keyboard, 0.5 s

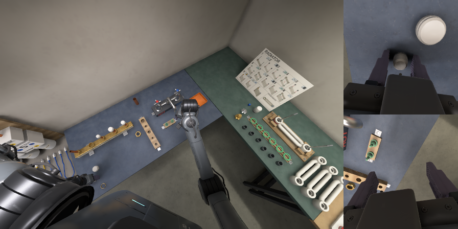R 82 713 237, 0 100 0, 93 0 -37, 94. L -539 930 -123, 0 100 0, 84 0 54, 43. Base. Head 22 69. Camera 945, 0 93 36, 100 0 0

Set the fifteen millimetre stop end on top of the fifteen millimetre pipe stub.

L> r1 x43
